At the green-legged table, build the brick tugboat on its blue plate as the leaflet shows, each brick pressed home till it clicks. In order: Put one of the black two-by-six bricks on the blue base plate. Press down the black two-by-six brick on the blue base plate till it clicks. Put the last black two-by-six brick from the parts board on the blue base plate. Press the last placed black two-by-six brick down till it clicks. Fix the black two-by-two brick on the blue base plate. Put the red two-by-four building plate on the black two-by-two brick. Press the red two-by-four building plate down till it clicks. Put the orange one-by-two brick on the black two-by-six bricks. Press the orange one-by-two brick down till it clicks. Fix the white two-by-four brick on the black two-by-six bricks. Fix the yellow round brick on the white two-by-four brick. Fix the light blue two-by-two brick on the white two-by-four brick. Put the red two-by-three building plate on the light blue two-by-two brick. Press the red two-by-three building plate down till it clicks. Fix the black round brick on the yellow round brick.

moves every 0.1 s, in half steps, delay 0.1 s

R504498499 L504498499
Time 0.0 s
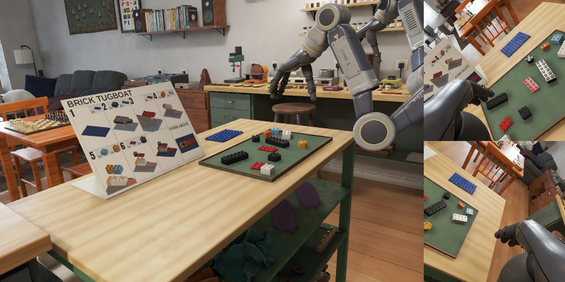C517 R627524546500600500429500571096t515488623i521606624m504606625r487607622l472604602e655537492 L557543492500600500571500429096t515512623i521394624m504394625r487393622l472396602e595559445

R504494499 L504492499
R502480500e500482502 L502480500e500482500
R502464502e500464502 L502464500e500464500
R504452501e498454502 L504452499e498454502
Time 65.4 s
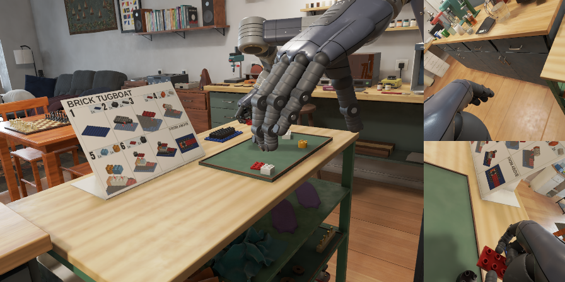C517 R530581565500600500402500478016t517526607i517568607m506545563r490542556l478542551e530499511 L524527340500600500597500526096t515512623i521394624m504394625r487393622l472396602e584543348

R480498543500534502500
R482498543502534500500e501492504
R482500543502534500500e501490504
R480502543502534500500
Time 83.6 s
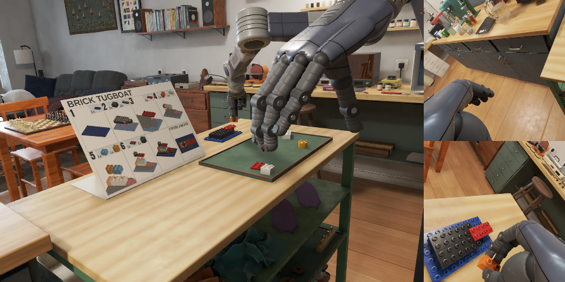C517 R515577581500600500512500599011t516533624i523560625m506558625r490543555l478542551e527495484 L524527340500600500597500526096t515512623i521394624m504394625r487393622l472396602e585543348

R458510504500536500500
R456512504500536500500
R456516504500534502500
R456520504500530502500e505524552
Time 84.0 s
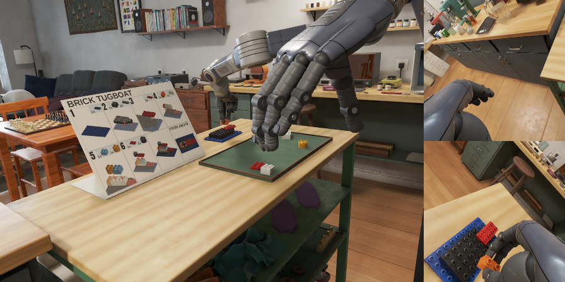C517 R505580582500600500539500592011t516533624i523560625m506558625r490543555l478542551e528508487 L524527340500600500597500526096t515512623i521394624m504394625r487393622l472396602e585543348

R464520503500522500500
R472516502500512502500
R484508500
hold
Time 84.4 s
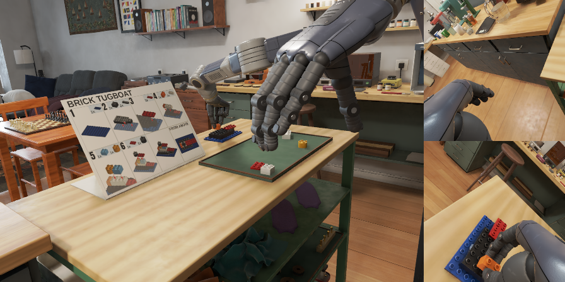C517 R498584583500600500551500586011t516533624i523560625m506558625r490543555l478542551e529513496 L524527340500600500597500526096t515512623i521394624m504394625r487393622l472396602e585543348

R502498498498500500500i499495498m500491495
hold
hold
hold
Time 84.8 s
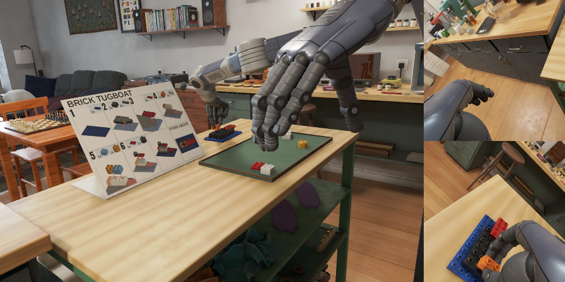C517 R497584582500600500551500586011t516533625i523560625m507558625r490543555l478542551e529513497 L524527340500600500597500526096t515512623i521394624m504394625r487393622l472396602e585543348

hold
R502506500
R500514502
R502514502
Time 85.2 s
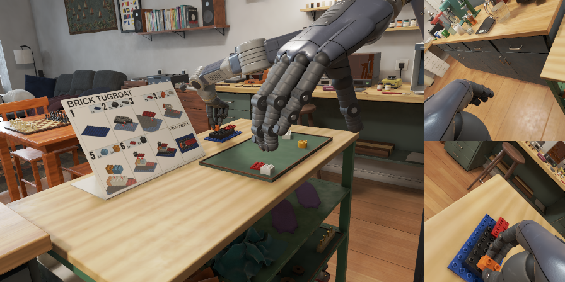C517 R497586583500600499551500586011t516533625i523560625m507558625r490543555l478542551e530514498 L524527340500600500597500526096t515512623i521394624m504394625r487393622l472396602e585543348

R502512502
R502510500
R502508498
hold
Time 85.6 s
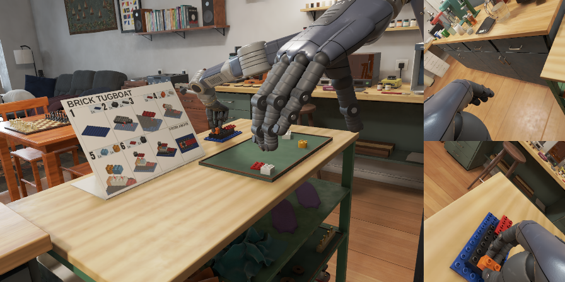C517 R497589583500600500551500586011t516533625i523560625m507558625r490543555l478542551e530516499 L524527340500600500597500526096t515512623i521394624m504394625r487393622l472396602e585543348

hold
hold
R504502497
R504502497500498500500
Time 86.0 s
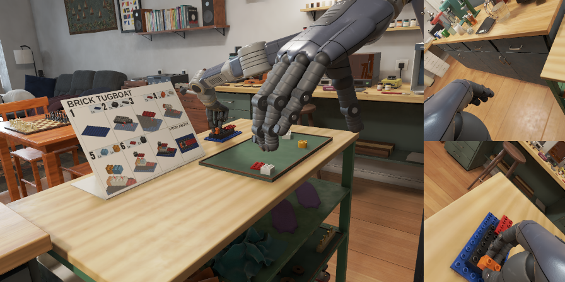C517 R497589583500600500551500586011t516533625i523560625m507558625r490543555l478542551e530516499 L524527340500600500597500526096t515512623i521394624m504394625r487393622l472396602e585543348

hold
hold
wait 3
R504506497t500518494i500494499m499490496
R504510497i499494498
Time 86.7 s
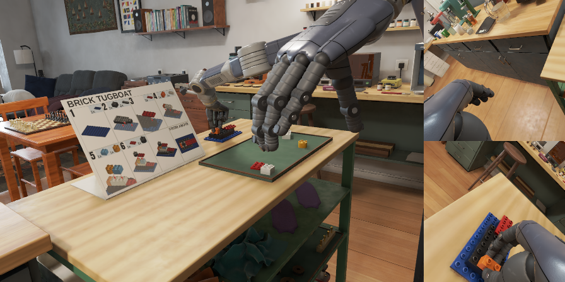C517 R497589583500600500551500586011t516533625i523560625m507558625r490543555l478542551e530516499 L524527340500600500597500526096t515512623i521394624m504394625r487393622l472396602e585543348

R502514498m499490495
R502520498t500518494i499493498
R504520497
R504520499
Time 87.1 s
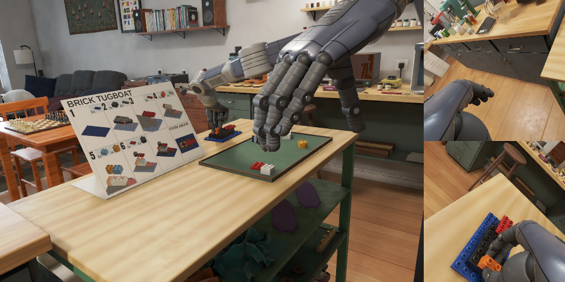C517 R497589583500600501550499586010t516533624i523559625m506557624r490543555l478542551e530517499 L524527339500600500597500526096t515512623i521394624m504394625r487393622l472396602e585543348

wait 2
R504516497
R504514497
R502510498
R502506498
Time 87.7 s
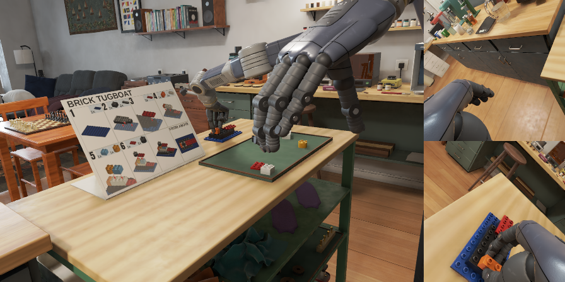C517 R497589583500600501550500586010t516533624i524559625m506557624r490543555l478542551e530517499 L524527339500600500597500526096t515512623i521394624m504394625r487393622l472396602e585543348

hold
R504506497
hold
hold
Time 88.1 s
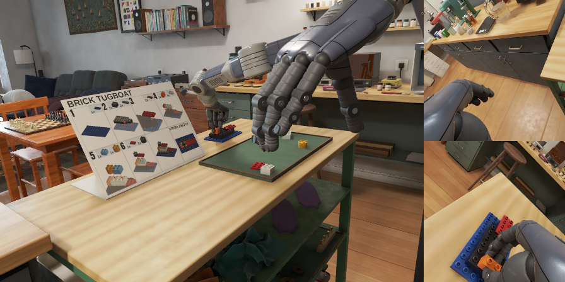C517 R497589583500600500551500586010t516533624i524559625m506557624r490543555l478542551e530517499 L524527340500600500597500526096t515512623i521394624m504394625r487393622l472396602e585543348

R502502498t500510497i499497499m500495498
R502500498t501500500i500499500m500499500
Rt500498500i500501500m500501500
R502498498t500498500i500503500m500503500
R502486498t500497500i500504500m500504500e496488499
R504470499t500494500i500508500m500508500r500499502l500499501e493482495
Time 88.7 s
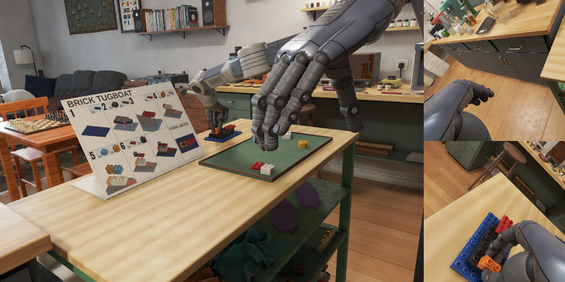C517 R497589583500600500551500586015t516530625i524561625m507559624r490543555l478542551e530517499 L524527340500600500597500526096t515512623i521394624m504394625r487393622l472396602e585543348

R504464499t499495500i500506500m500507501r500498506l500500503e495480491
R504466497m500506501r500499504l500499503
R504478497r500497504l501498506
R502492500r500499505
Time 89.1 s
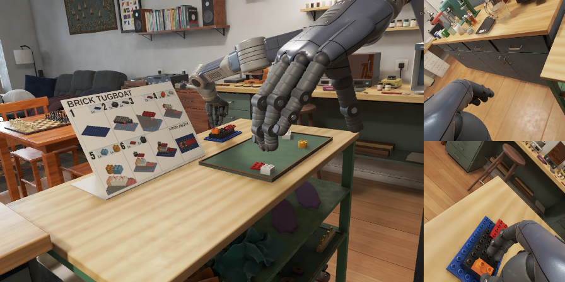C517 R497582583500600500551500586027t515525625i523568625m507567625r490542560l478541554e529512497 L524527340500600500597500526096t515512623i521394624m504394625r487393622l472396602e584543348

Rl500500503
Rr500501503l500500502
Rr500500502
hold
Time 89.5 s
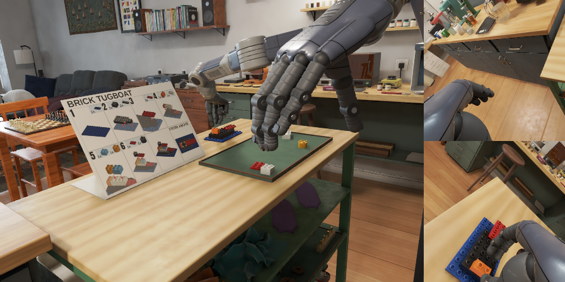C517 R497582583500600500551500586028t515525625i523568625m507568625r490541565l478540559e529512497 L524527340500600500597500526096t515512623i521394624m504394625r487393622l472396602e584543348

R504500501t500496500i500504500m500504500
R510502513t500494500i500507500m500507500
R516502526
R516502528
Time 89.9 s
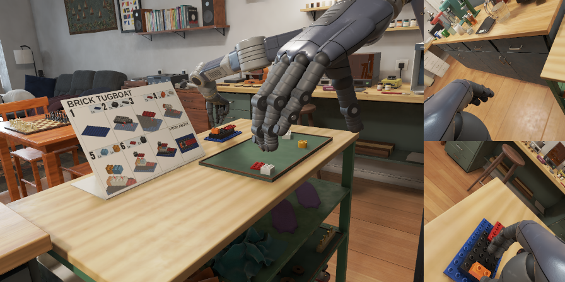C517 R498582585500600500551500586038t515521625i524573625m507573625r490540566l478539559e529512498 L524527340500600500597500526096t515512623i521394624m504394625r487393622l472396602e584543348

R515504522
R510510511t500499500
R504516501
R502520500
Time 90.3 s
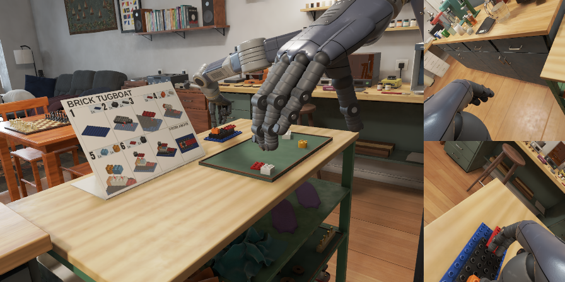C517 R500584589500600499551500586041t515519625i524575625m507575625r490540566l478539559e530513502 L524527340500600500597500526096t515512623i521394624m504394625r487393622l472396602e585543348

R502522500
R504526497
R504532497t502499500
R504534497
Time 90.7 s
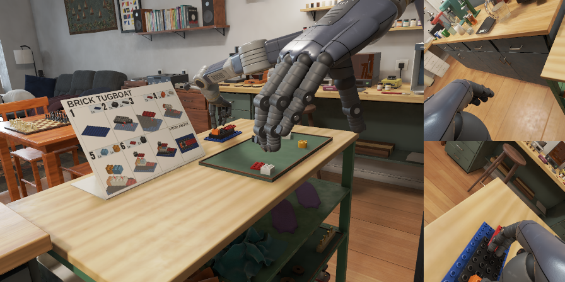C517 R500585589499600500550500586041t514519624i524575625m507575625r490540566l478539559e530515503 L525527339500600500597500526096t515512623i521394624m504394625r487393622l472396602e585543348

R504532499
R504524499t503498501e503506495
R504512499
R504494499
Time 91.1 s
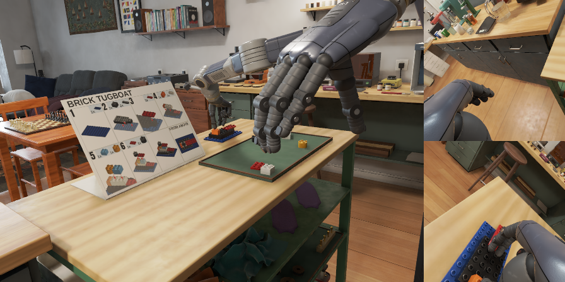C517 R500585589499600499551502586041t514519623i524575625m507575625r490540566l478539559e530514504 L524527339500600500597500526096t515512623i521394624m504394625r487393622l472396602e585543348

R504476497t503498501
R502474498
Rt499501500
hold
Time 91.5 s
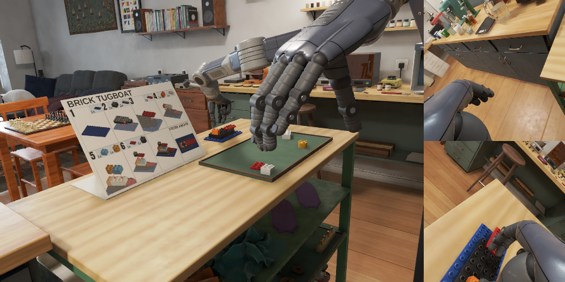C517 R500582589500600499551501586043t517517625i524575625m507575625r490540566l478539559e530512502 L524527340500600500597500526096t515512623i521394624m504394625r487393622l472396602e585543348

R504498499
hold
hold
hold
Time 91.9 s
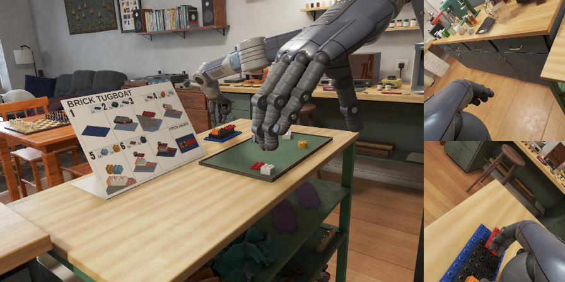C517 R500582589500600500551500586042t515518624i524575625m507575625r490540566l478539559e530512501 L524527340500600500597500526096t515512623i521394624m504394625r487393622l472396602e585543348

hold
Re502514502
Rt500498500i500502500m500502500
R510496497500496500500t500496500i500505500m500504500e502514486
R520492495500490502500i500504500
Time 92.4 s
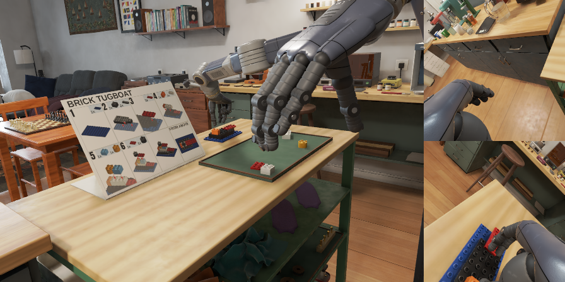C517 R500582589500600500551500586043t515518624i524576625m507576625r490540566l478539559e530514501 L524527340500600500597500526096t515512623i521394624m504394625r487393622l472396602e585543348

R531488491500482502500
R543484488500474500500
R549484487500468500500
R549486487500466500500e494472456
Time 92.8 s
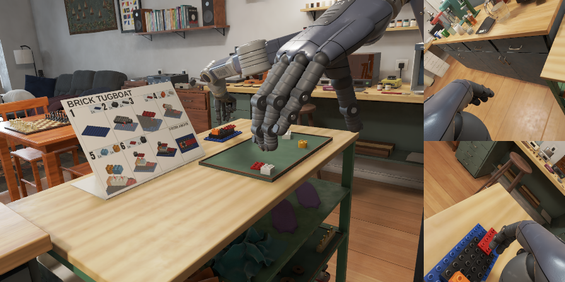C517 R507580588500600500538500592050t515514624i524579625m507579625r490540566l478539559e529514492 L524527340500600500597500526096t515512623i521394624m504394625r487393622l472396602e585543348

R549490489500466500500e493460469
R547492489500464500500e493452483
R545494489500464500500e495446493
R543494490502464498500e495438507
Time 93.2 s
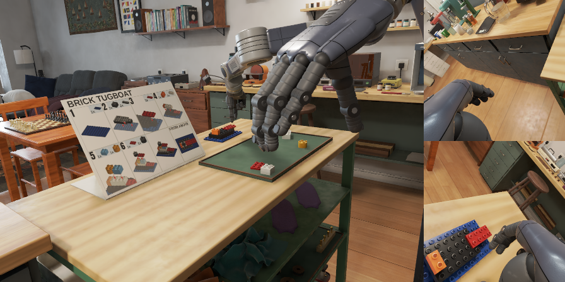C517 R517578585499600499513501599050t515514624i524579625m507579625r490540566l478539559e527505485 L524527340500600500597500526096t515512623i521394624m504394625r487393622l472396602e585543348

R543496490502464498500e499436520
R543496488500464500500
R543498490500464498500
R541500490500462498500e500500512
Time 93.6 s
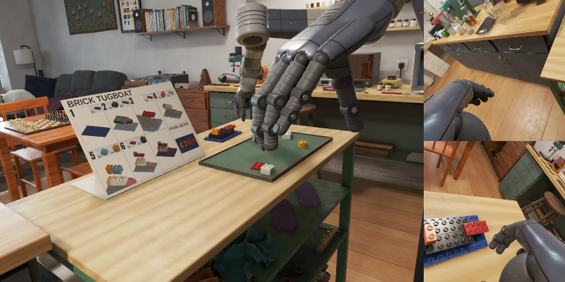C517 R526577583499600500486500599050t515514624i524579625m507579625r490540566l478539559e527491489 L524527340500600500597500526096t515512623i521394624m504394625r487393622l472396602e585543348

R539498492500462500500e500520516
R537498493500464500500e500534516
R539498490500464500500e498534516
R539498490500464502500e504528528
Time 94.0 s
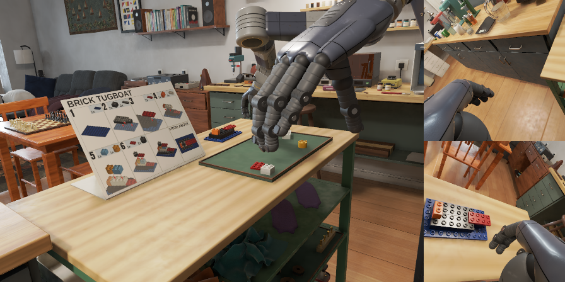C517 R534577581501600500459500591050t515514624i524579625m507579625r490540566l478539559e527495492 L524527340500600500597500526096t515512623i521394624m504394625r487393622l472396602e584543348

R541502492500464500500e503524532
R541502492500464500500
R541500490500464500500
R541500490500464500500
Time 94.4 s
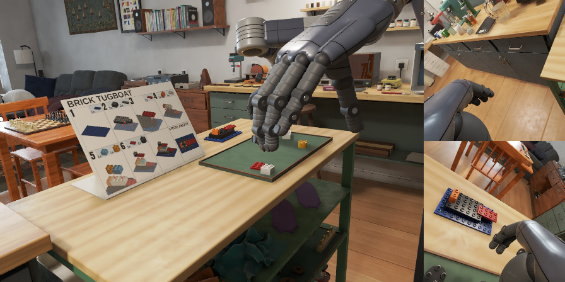C517 R543577579500600500435500576050t515514624i524579625m507579625r490540566l478539559e528501499 L524527340500600500597500526096t515512623i521394624m504394625r487393622l472396602e585543348

R543504488498464502500
R545506489498464502500e516522552
R549508489500464500500e520522554
R551508489500464500500
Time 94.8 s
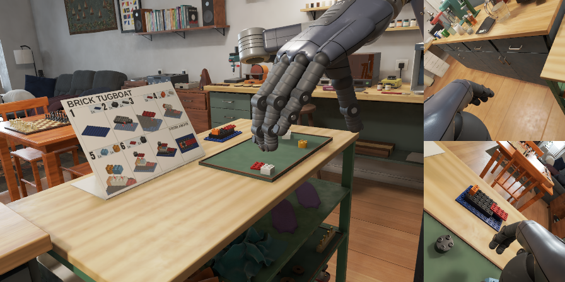C517 R552578576500600500416500555050t515514624i524579625m507579625r490540566l478539559e531507509 L524527340500600500597500526096t515512623i521394624m504394625r487393622l472396602e585543348

R551510487498466500500
R551514487498470500500
R545514489500478500500e522514537
R537512493500488500500e516502530
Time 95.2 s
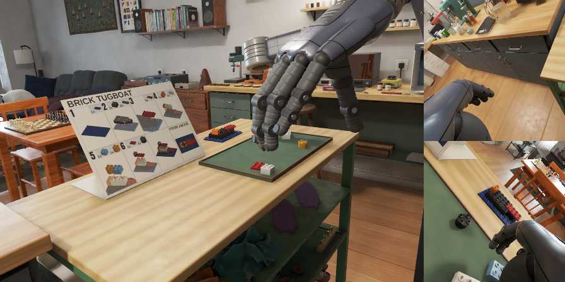C517 R563580574500600500405500532050t515514624i524579625m507579625r490540566l478539559e536514520 L524527340500600500597500526096t515512623i521394624m504394625r487393622l472396602e585543348

R525508494e510504517
Re503502504
hold
hold
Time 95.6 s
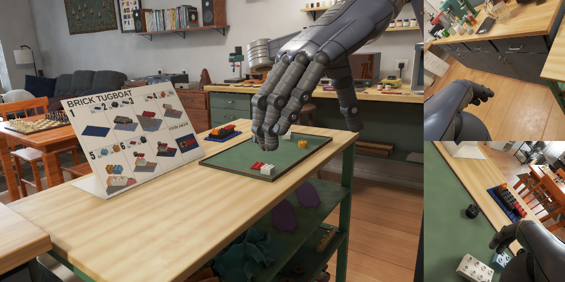C517 R568582573500600500404500526050t515514624i524579625m507579625r490540566l478539559e539515525 L524527340500600500597500526096t515512623i521394624m504394625r487393622l472396602e585543348

hold
R504510499
R506522499
R506536497
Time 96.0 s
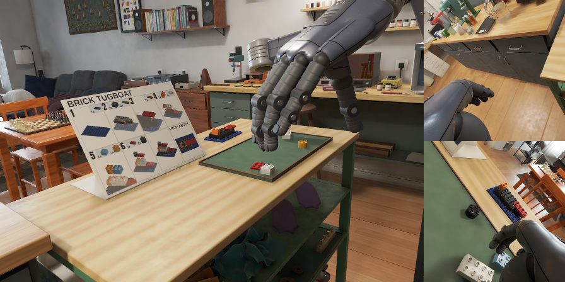C517 R568584573500600500404500526050t515514624i524579625m507579625r490540566l478539559e539516525 L524527340500600500597500526096t515512623i521394624m504394625r487393622l472396602e585543348

R504542497e506516501
R504536499500502500500
R504528499
R502514500
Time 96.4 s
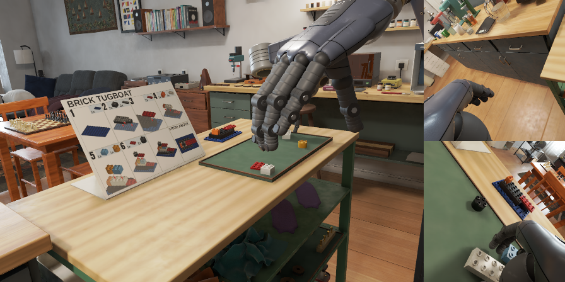C517 R569592572500600500404500527050t515514624i524579625m507579625r490540566l478539559e540519525 L524527340500600500597500526096t515512623i521394624m504394625r487393622l472396602e585543348

hold
hold
Rt500505500i500496500m499496500
Rt500513500i500488500m499488500
Rt500513500i500488500m500488500
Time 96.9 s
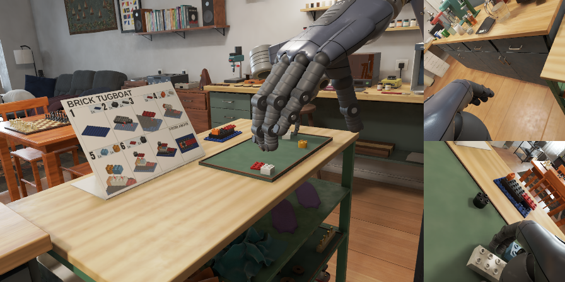C517 R569594573500600500404500527048t515515624i524579625m507579625r490540566l478539559e540520525 L524527340500600500597500526096t515512623i521394624m504394625r487393622l472396602e585543348

Rt500511500i500488500m500488500
Rt500505500i500492500m500492500
Rt500504498i500499499m500499498l501500500
Rt501511496i499498498m500498497r500500497l501500498
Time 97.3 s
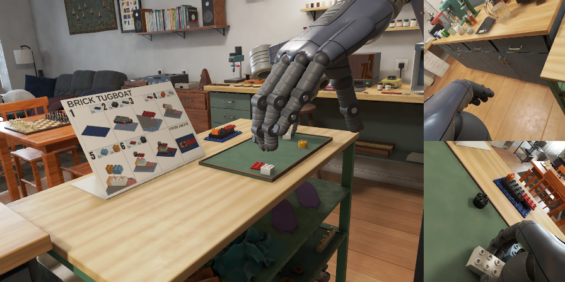C517 R569593573500600500404500527028t515524625i524567626m506567626r490540566l478539559e540520525 L524527340500600500597500526096t515512623i521394624m504394625r487393622l472396602e585543348

Rt501516495i499497498m500496497
R502498500t501514497i499495499r500500497l501500497
R502486500i499493498m500493498r500500497
R502472500l501500498
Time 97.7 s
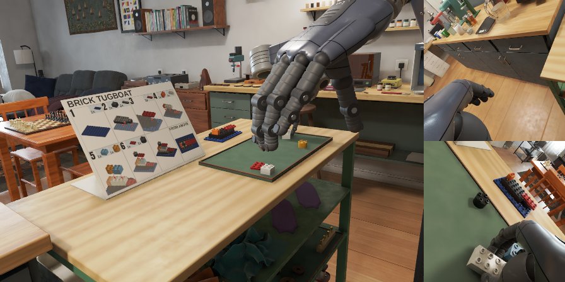C517 R569593573500600500404500527027t515527624i524569625m506569625r490540563l479539557e540520525 L524527340500600500597500526096t515512623i521394624m504394625r487393622l472396602e585543348

R500458498t501512497r500500497l500500498
R498450500i499494499r500500497l500500498e490472497
R492458501e490470497
R488474504r500501497l500501498
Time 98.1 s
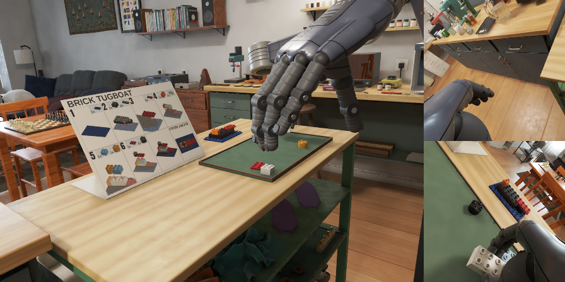C517 R568585573500600500404500527027t515526624i523568625m507568625r490540560l479539554e539516524 L524527340500600500597500526096t515512623i521394624m504394625r487393622l472396602e585543348

R492488503
hold
Rr499501499l500501499
hold
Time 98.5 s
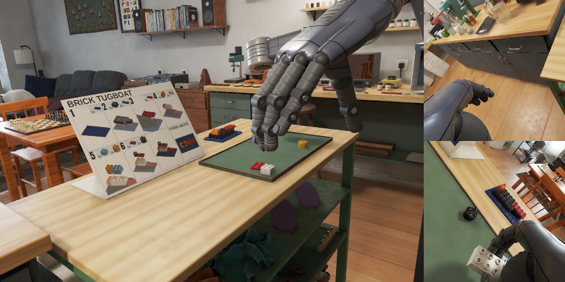C517 R566582573500600500404500527027t515526624i523568625m507568625r490541557l478541552e538513524 L524527340500600500597500526096t515512623i521394624m504394625r487393622l472396602e585543348

hold
R490492501r500502499l500501499
R475484506500504500500
R453476513500506500500
R438472519500510500500
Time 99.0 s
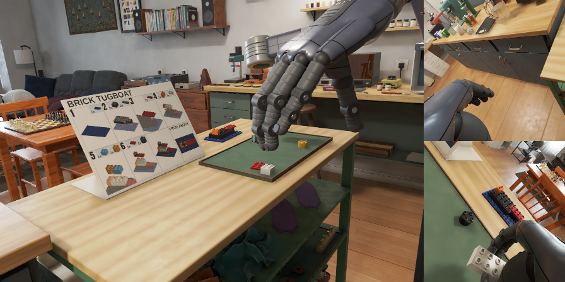C517 R562580574500600500404500529027t515526624i523568625m507568625r490543556l478542551e536512522 L524527340500600500597500526096t515512623i521394624m504394625r487393622l472396602e585543348

R424472521500512500500e476464457
R415476524500514500500e477464455
R411484525500518502500e482472456
R411492527502518502500e484482456
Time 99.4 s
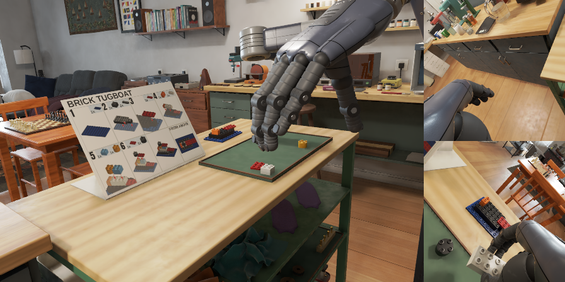C517 R544574580500600499408501539027t515526624i523568625m507568625r490543556l478542551e532505513 L524527340500600500597500526096t515512623i521394624m504394625r487393622l472396602e585543348

R409496527502518500500e489490463
R409502525502518500500e491494467
R411508525502516500500
R413516525500514500500
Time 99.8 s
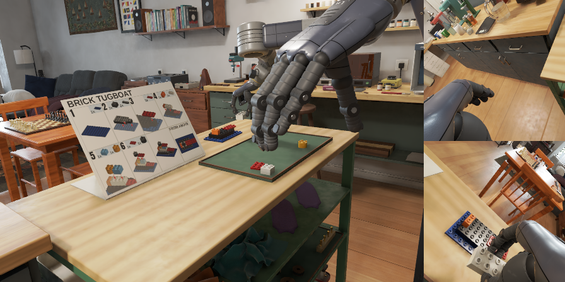C517 R523574585500600500414500551027t515526624i523568625m507568625r490543556l478542551e529502506 L524527340500600500597500526096t515512623i521394624m504394625r487393622l472396602e585543348

R421522524500512502500
R432524520502510502500e502516502
R452522515e503510506
R471518510500504500500
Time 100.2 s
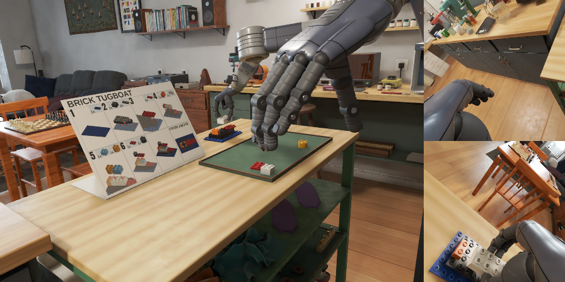C517 R506579590500600500418500558027t515526624i523568625m507568625r490543556l478542551e529505505 L524527340500600500597500526096t515512623i521394624m504394625r487393622l472396602e585543348

R489508506500502500500
R498500500
hold
hold
hold
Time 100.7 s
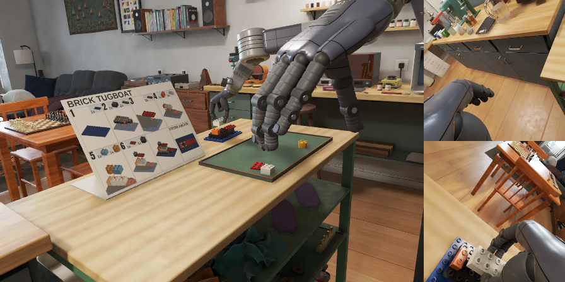C517 R503581591500600500419500559027t515526624i523568625m507568625r490543556l478542551e530506506 L524527340500600500597500526096t515512623i521394624m504394625r487393622l472396602e585543348

R506500499
R508504499
R508510499
R504516499
R502516498
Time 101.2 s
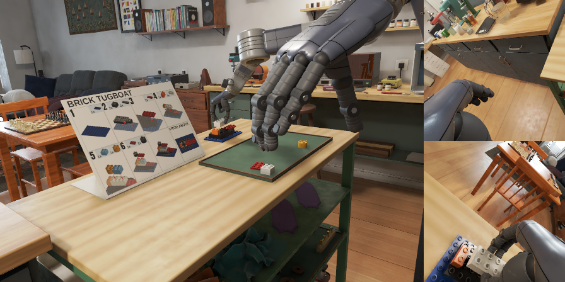C517 R504583591500600500419500559027t515526624i523568625m507568625r490543556l478542551e530507506 L524527340500600500597500526096t515512623i521394624m504394625r487393622l472396602e585543348

R502514498
R499510496
R499508492
R499506492
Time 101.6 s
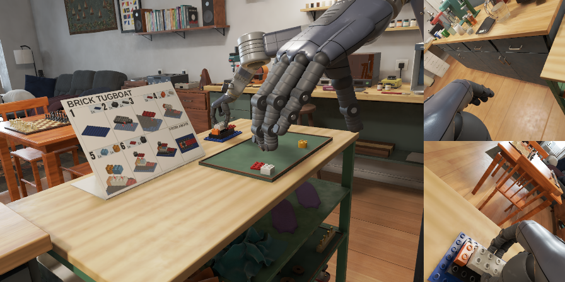C517 R503586591500600500419500559027t515526624i523568625m507568625r490543556l478542551e530509507 L524527340500600500597500526096t515512623i521394624m504394625r487393622l472396602e585543348

R502506498
R502508500
R502510500
hold
